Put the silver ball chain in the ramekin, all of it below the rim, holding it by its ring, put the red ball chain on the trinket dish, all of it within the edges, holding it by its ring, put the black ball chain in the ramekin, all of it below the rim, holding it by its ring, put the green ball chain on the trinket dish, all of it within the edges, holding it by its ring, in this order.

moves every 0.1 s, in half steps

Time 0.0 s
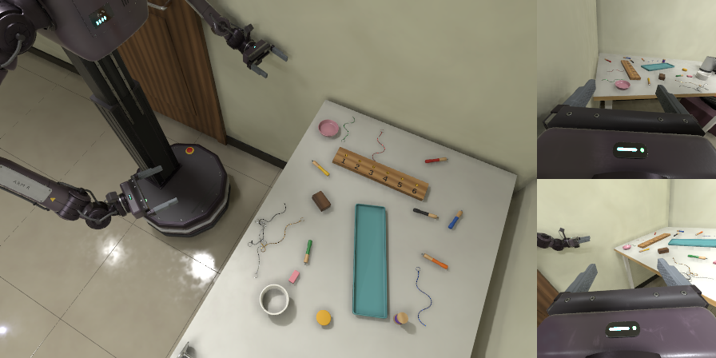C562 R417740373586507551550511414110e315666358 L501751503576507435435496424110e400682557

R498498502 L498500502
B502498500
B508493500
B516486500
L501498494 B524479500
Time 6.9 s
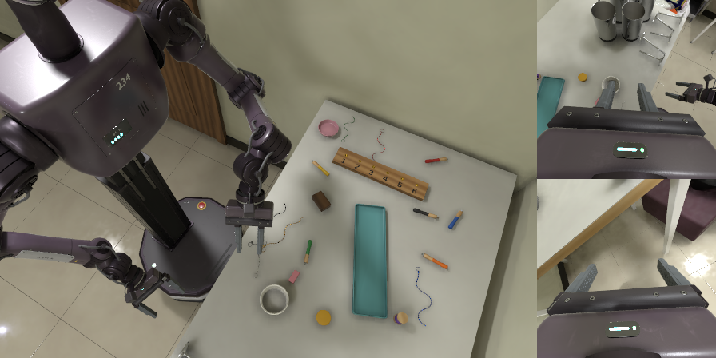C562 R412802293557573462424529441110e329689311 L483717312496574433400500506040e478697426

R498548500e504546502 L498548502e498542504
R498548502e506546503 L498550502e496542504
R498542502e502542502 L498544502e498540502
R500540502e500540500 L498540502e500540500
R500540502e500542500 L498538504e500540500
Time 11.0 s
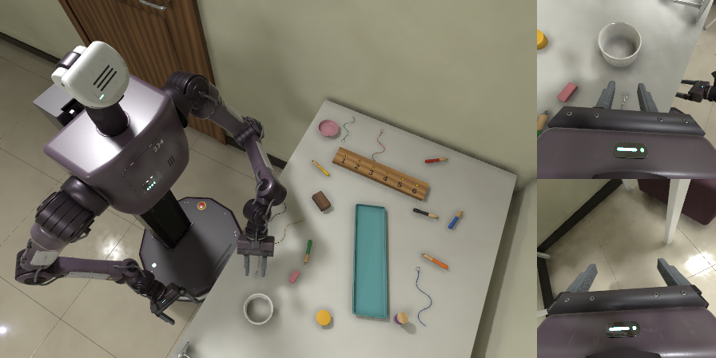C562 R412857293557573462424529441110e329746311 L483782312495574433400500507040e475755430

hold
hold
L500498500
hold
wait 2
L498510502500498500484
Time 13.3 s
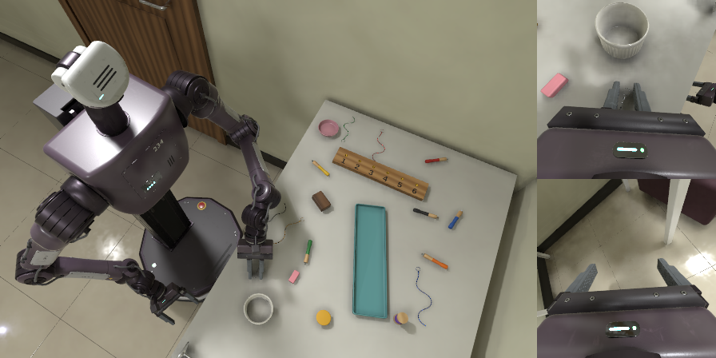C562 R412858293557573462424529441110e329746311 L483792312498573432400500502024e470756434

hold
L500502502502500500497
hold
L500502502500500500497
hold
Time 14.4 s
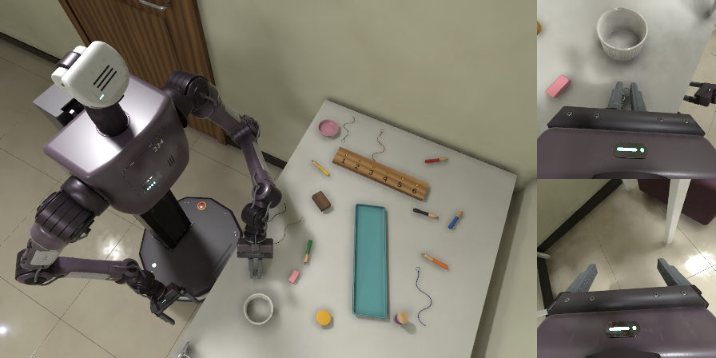C562 R412858293557573462424529441110e329746311 L483788312498574432400500502013e471756433

L498424502e517496472
L500406500e527490463
L500398500498498500500e536482458
L500394502496496500500e559464470
L500394502494494499500e583442482
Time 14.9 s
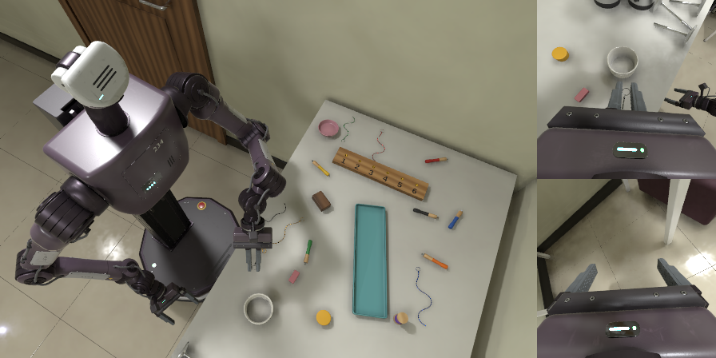C562 R412858293557573462424529441110e329746311 L483762312500572430400500500014e480752425

L500394502492494499500e589426487
L498394504492494501500e585416488
L498394504492494501500e579406488
L500394502492494501500e569398489
L500394500492494499500e559396488
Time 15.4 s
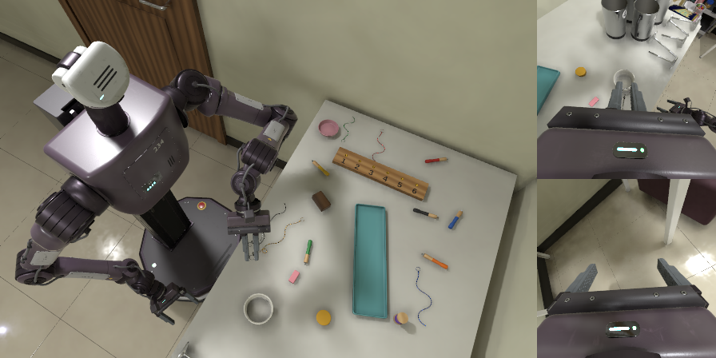C562 R412858293557573462424529441110e328746311 L483736313505567426400501494014e502728422

L500394496492494499500e551390489
L499402490492494501500e539388490
L500406482492494501500e529390491
L503418472492494499500e516404482
L504430461492494499500e508418477
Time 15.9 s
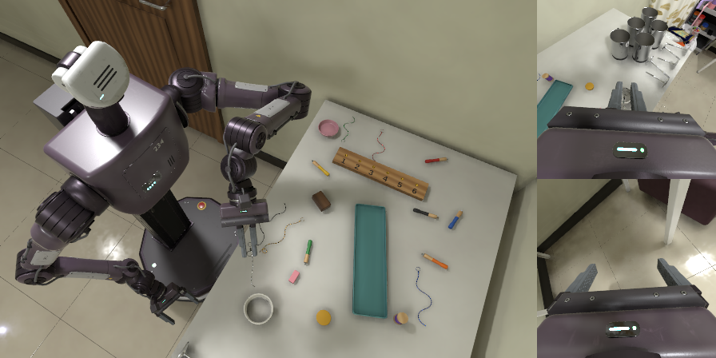C562 R412857293557573462424529441110e329746311 L484709307510561421401501487014e512699418

L504444453492494499500e501430474
L505454447490494499500e499440472
L505468445490494499500e497462466
L505478447492494499500
L503488451492494499500
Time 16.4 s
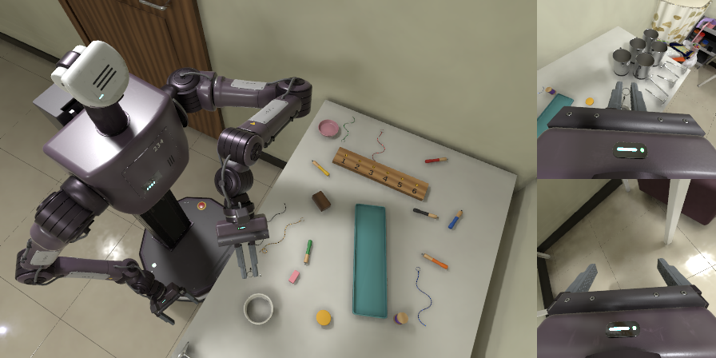C562 R412858293557573462424529441110e329746311 L485699292515555418402500481014e511685410

L504496455492496499500
L505500463
L501498472498498500500
L500496482498498500500
L499498492
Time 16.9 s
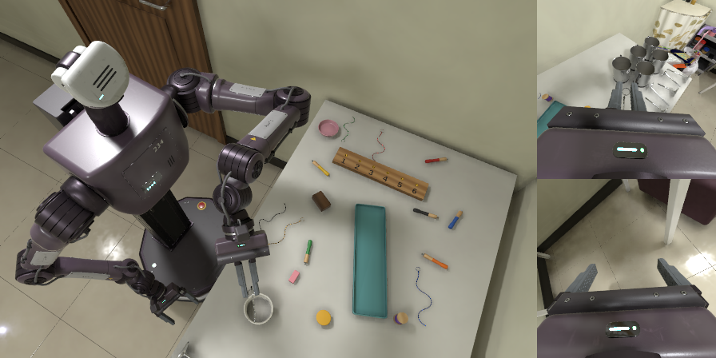C562 R412858293557573462424529441110e329746311 L486699283517552416402500479014e510685402

L500498498
hold
hold
hold
hold
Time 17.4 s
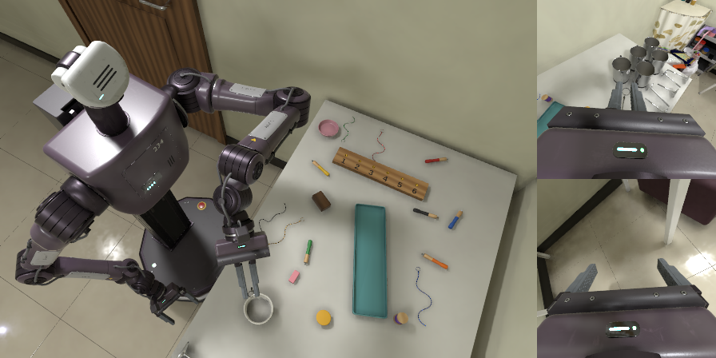C562 R412858293557573462424529441110e329746311 L486699283517552416402499479014e510686402

hold
L499500506
hold
hold
hold
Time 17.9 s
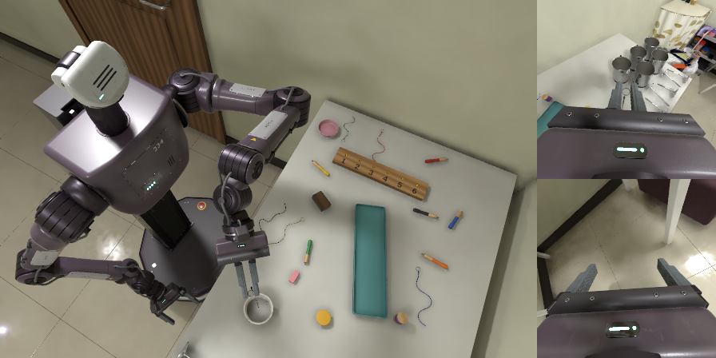C562 R412858293557573462424529441110e329746311 L486699283517552416402499479014e510686402

hold
hold
hold
hold
hold
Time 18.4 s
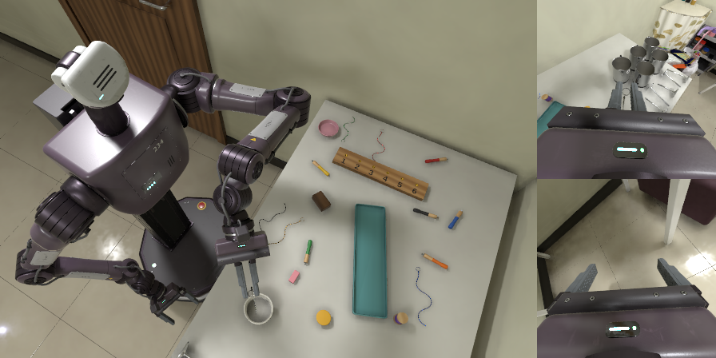C562 R412858293557573462424529441110e329746311 L486699283517552416402499479014e510686402

hold
hold
hold
hold
hold
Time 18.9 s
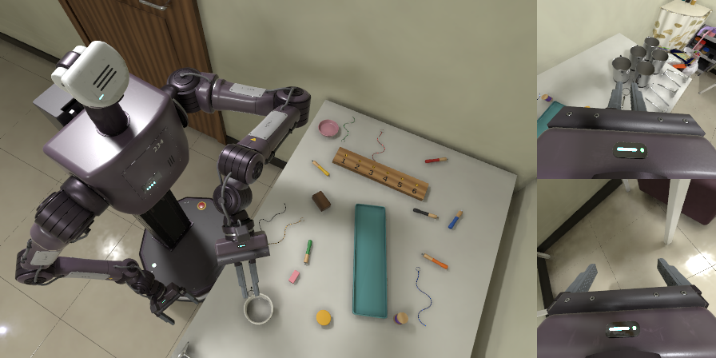C562 R412858293557573462424529441110e329746311 L486699283517552416402499479014e510686402

hold
hold
hold
hold
hold
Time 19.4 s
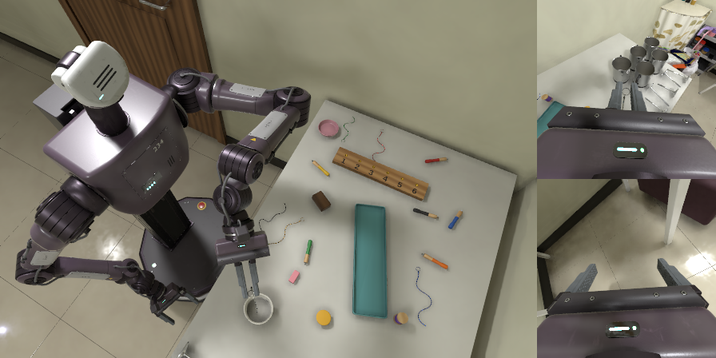C562 R412858293557573462424529441110e329746311 L486699283517552416402499479014e510686402

hold
hold
hold
hold
hold
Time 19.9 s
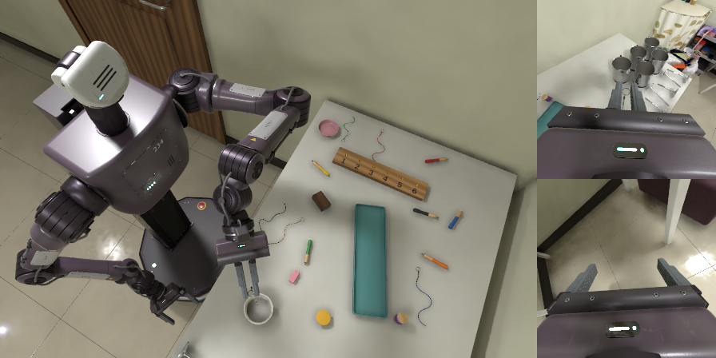C562 R412858293557573462424529441110e329746311 L486699283517552416402499479014e510686402

hold
hold
hold
hold
hold
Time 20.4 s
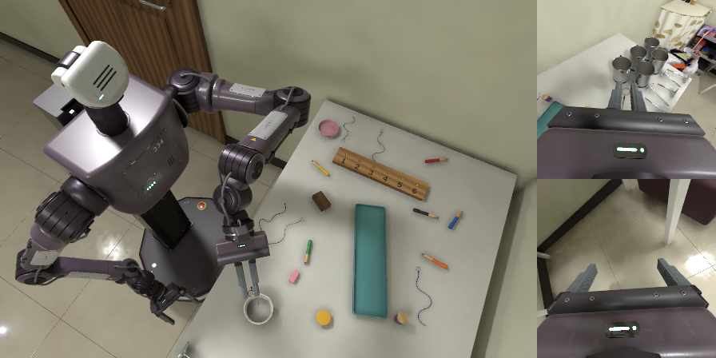C562 R412858293557573462424529441110e329746311 L486699283517552416402499479014e510686402

hold
hold
hold
hold
hold
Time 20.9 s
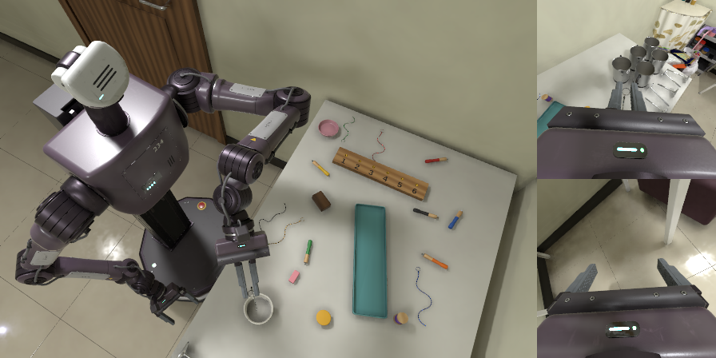C562 R412858293557573462424529441110e329746311 L486699283517552416402499479014e510686402

hold
hold
hold
hold
hold
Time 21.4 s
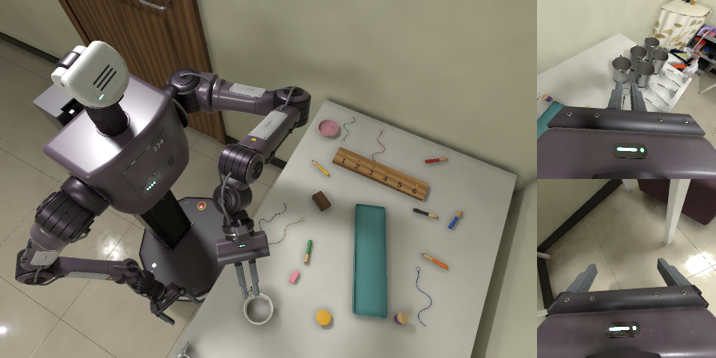C562 R412858293557573462424529441110e329746311 L486699283517552416402499479014e510686402

hold
hold
hold
L498508504
L498524502502500500500
L500546502506500499500
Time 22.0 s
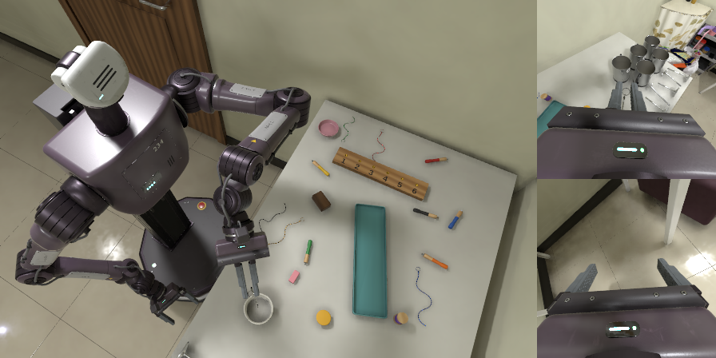C562 R412858293557573462424529441110e329746311 L486702283517553417402500479014e510687402

L500566502508500501500
L500584502508500503500
L500590502510500503500
L498592502510500501500
L498594502510500501500
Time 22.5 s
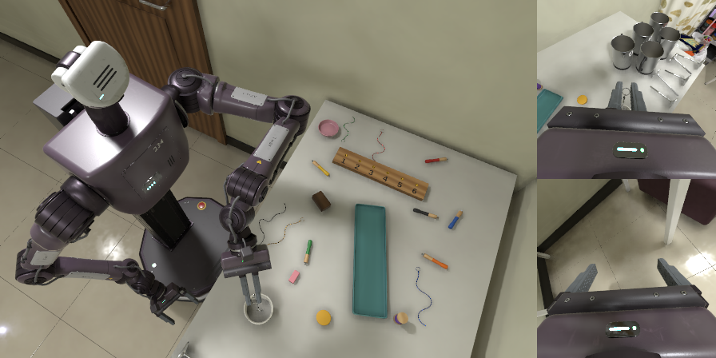C562 R412858293557573462424529441110e329746311 L486722283516560421402500479014e510696402

L498596502510500503500
L498594502510500503500
L498592504512500503500
L500592504512500503500
L500592502510500501500
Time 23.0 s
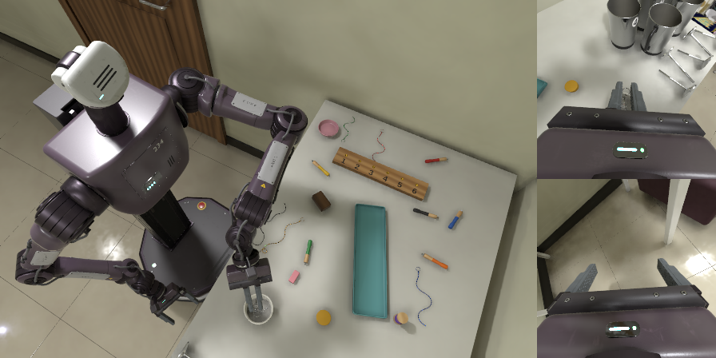C562 R412858293557573462424529441110e329746311 L486751282515569429402500479014e508705401

L500594504510500501500
L501592506510500503500
L503592506508500503500
L501586506506500501500
L501576506506500501500
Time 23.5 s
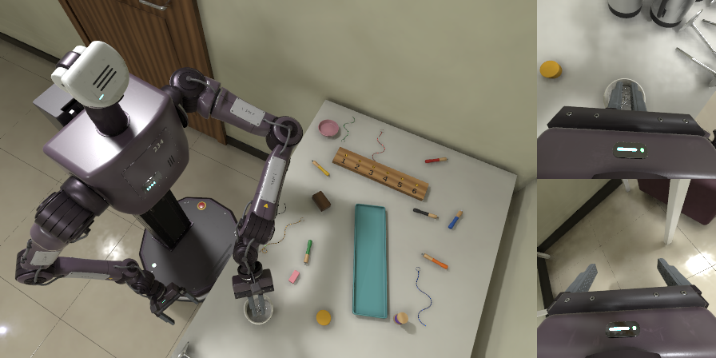C562 R412858293557573462424529441110e329746311 L486777283513575436402500479014e505714399

L500560504
L500546502
L498530504
L498516504
hold
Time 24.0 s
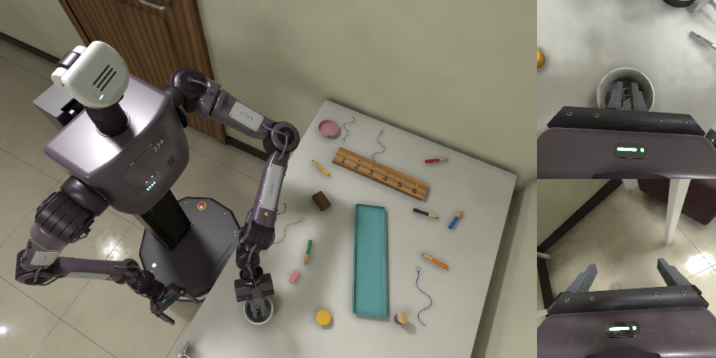C562 R412858293557573462424529441110e329746311 L486788283513576437402500479014e503718398

L500500502
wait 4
L498498502500500500510
L498500502500500500507
hold
hold
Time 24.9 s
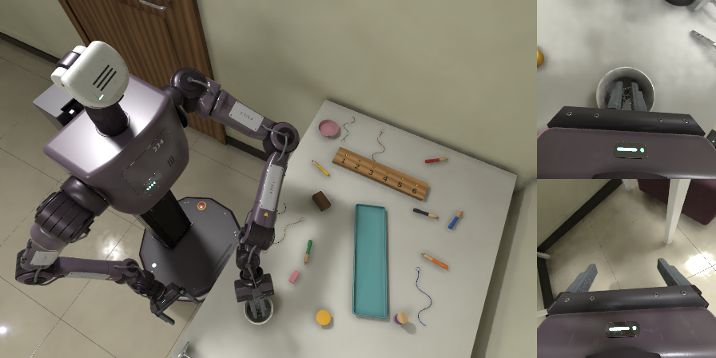C562 R412858293557573462424529441110e329746311 L486789283513577437402500479021e503719398

hold
hold
hold
hold
hold
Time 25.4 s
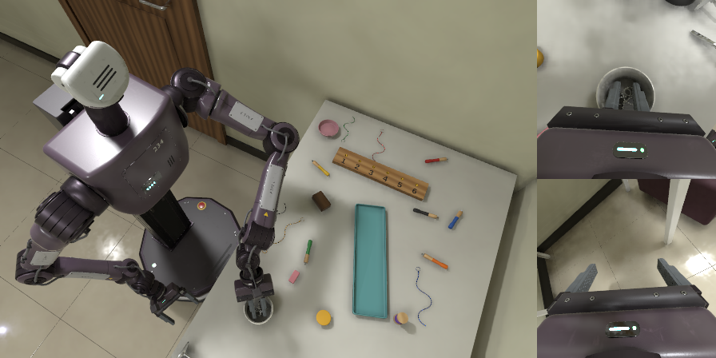C562 R412858293557573462424529441110e329746311 L486789283513577437402500479021e503719398

hold
L503482506
L507464511500496498507
L519450526500488498500
L528444543500482498500
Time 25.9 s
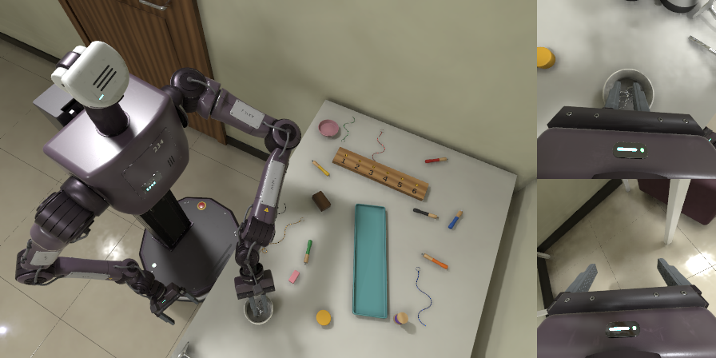C562 R412858293557573462424529441110e329746311 L488782286516576438403500475021e504716400

L542460562500474498500
L554480577500468498500
L561494589500466498500
L563498592500466498500e513492569
L561500593500468498500
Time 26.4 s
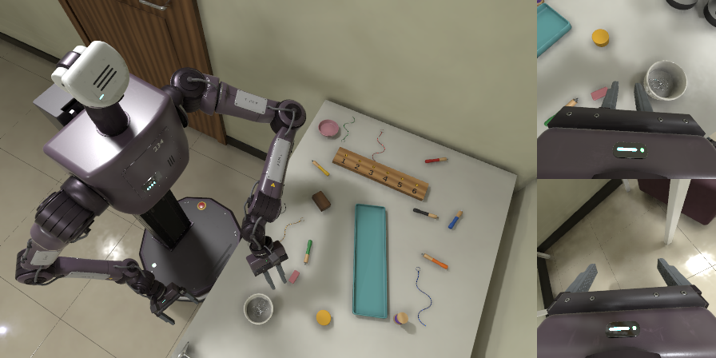C562 R412858293557573462424529441110e329746311 L501777304533576444412502452028e508714417

L563500592500468498500
L561500593500466498500
L561500593500466498500
L563498592500466498500
L563500592500466496500
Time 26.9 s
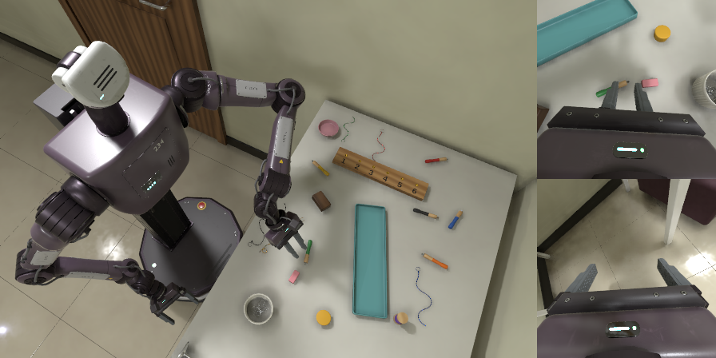C562 R412857293557573462424529441110e329746311 L521777331551575458434503425028e508712435

L561500593500468496500
L561498593500468498500
L561498593500466498500
L561500593502466498500
L561498591500466498500e490482537
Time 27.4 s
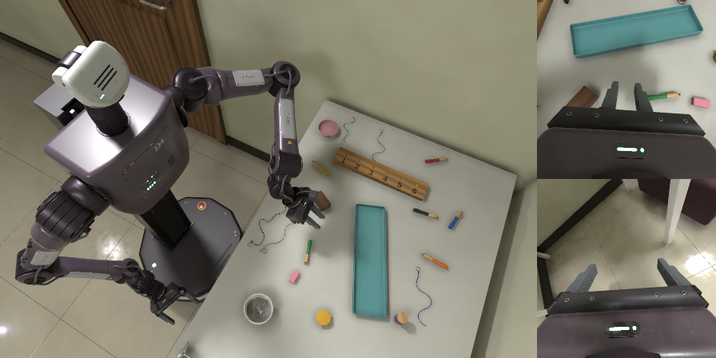C562 R412857293557573462424529441110e329746311 L538777357563573476461503408028e504709450

L561500593500466498500
L561498593500468498500
L559498593500468498500
L559498593502466496500
L559498591502466496500
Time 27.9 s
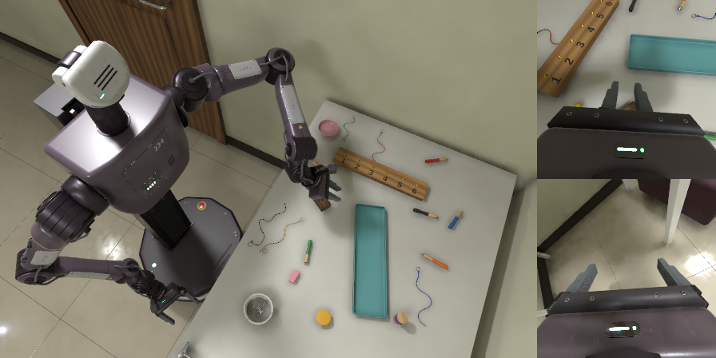C562 R412857293557573462424529441110e329746311 L555777382569572497492504400028e500705459

L559498591500468498500
L559498593500468498500
L559498593500466498500
L559498591500466498500
L559498591500466496500
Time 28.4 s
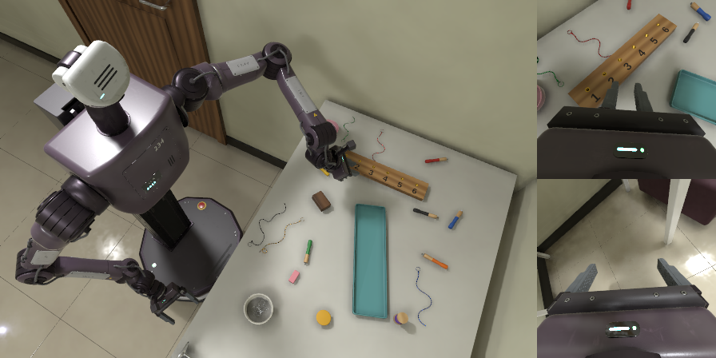C562 R412857293557573462424528441110e329746311 L572777407568571518523503403028e498704463

L557498591500466496500e504496496
L559498591500468498500e507496491
L559496591500468498500e509500487
L557496591500468498500
L557496589500468496500
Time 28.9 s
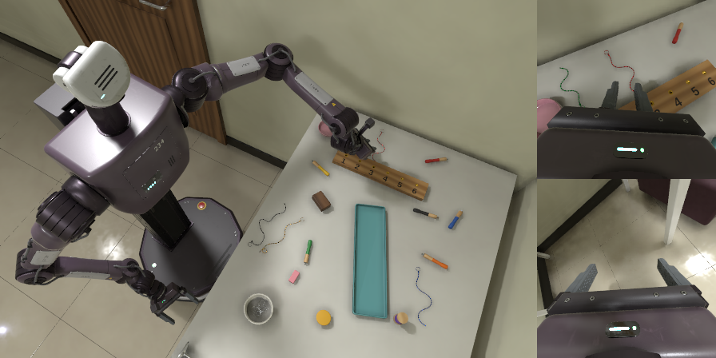C562 R412857293557573462424528441110e328746311 L589777432560570539552502415028e499704461

L557496591500466496500
L557496587500466498500
L552496581502468498500
L545498570502472496500
L533500551500478496500
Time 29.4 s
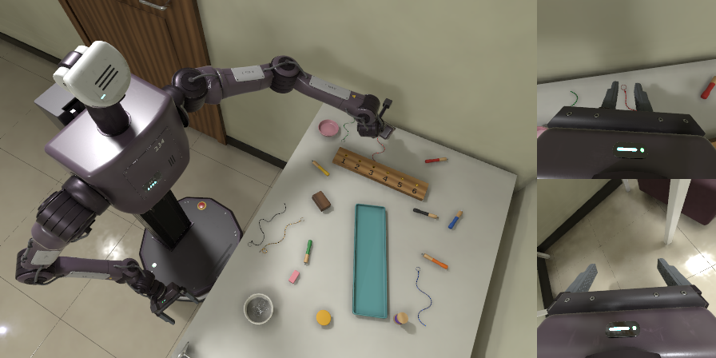C562 R412857293557573462424528441110e328746311 L605777456547569555576500435028e505706450

L519506534500484498500
L508524515
L500540504502498498500
L498540500
L498528498500500500500
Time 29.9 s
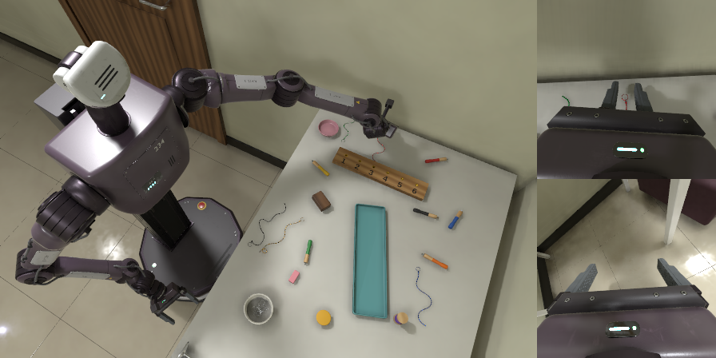C562 R412857293557573462424528441110e328746311 L608785460543568559581500441028e507711440

L498510498
L496500498
hold
hold
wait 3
L496496498
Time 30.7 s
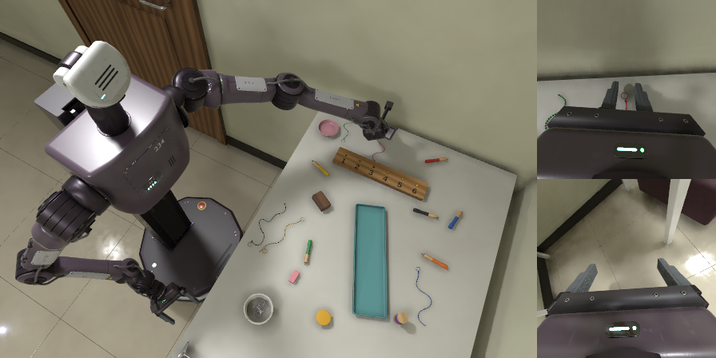C562 R412857293557573462424528441110e328746311 L608787460543568559581500441028e507712439

L495496494
hold
hold
hold
L496504498500498500497
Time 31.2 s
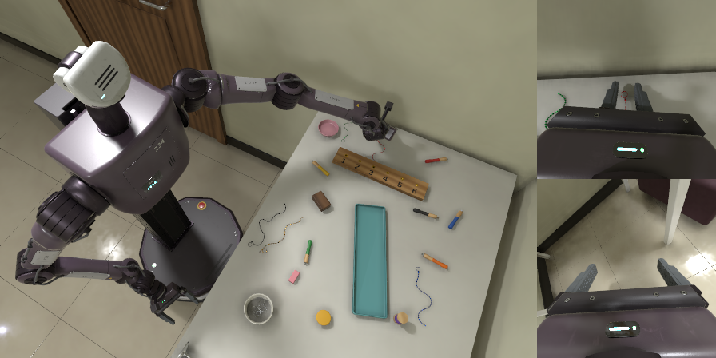C562 R412857293557573462424528441110e328746311 L608787460543568559581500441028e507712439

L492510499500498500496
L492516497500498500500
L494518499
L496514498500498500497
L496506500
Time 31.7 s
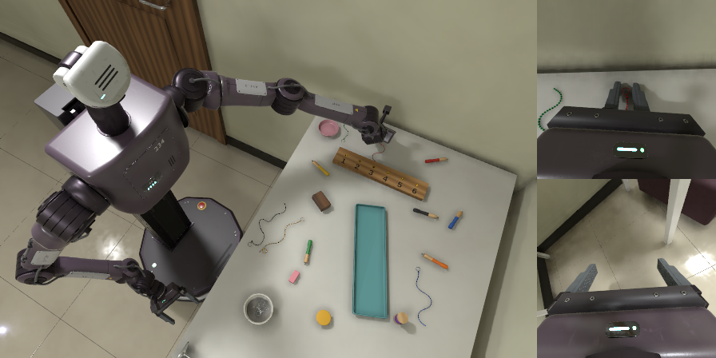C562 R412857293557573462424528441110e328746311 L607792460542568560582500442021e507714435

L496502498
hold
hold
L496498500500500500497
L496498500500500500496
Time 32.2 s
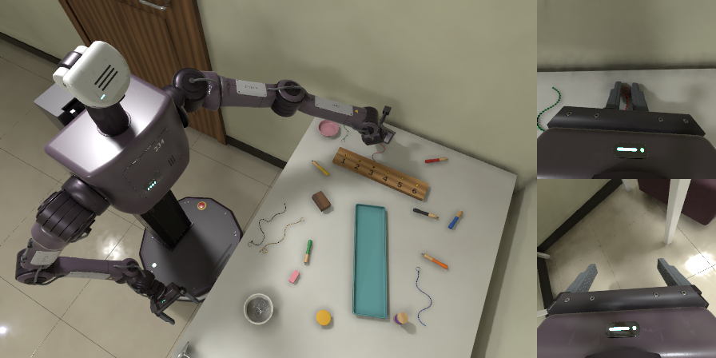C562 R412857293557573462424528441110e328746311 L607792459542568560582500443017e507714434

hold
L496498500500500500497
hold
L496498500500500500497
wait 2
L496498500500500500496
L496498500500500500509
hold
